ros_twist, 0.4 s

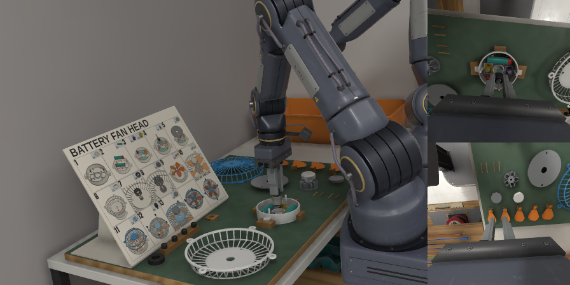R 351 -321 185, 0 0 -100, 100 1 0, 16. L 396 -29 91, 0 0 -100, -1 100 0, 16. Base. Camera -223 1109 590, 55 -79 -27, -83 -54 -11

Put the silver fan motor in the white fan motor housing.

right_twist: {linear: {x: 0.001, y: 0.000, z: 0.000}, angular: {x: 0.00, y: 0.00, z: 0.00}}
right_gripper: {position: 0.016}
left_twist: {linear: {x: -0.002, y: 0.001, z: -0.025}, angular: {x: 0.00, y: 0.00, z: 0.00}}
left_gripper: {position: 0.000}
cmd_vel: {linear: {x: 0.000, y: 0.000}, angular: {z: 0.000}}
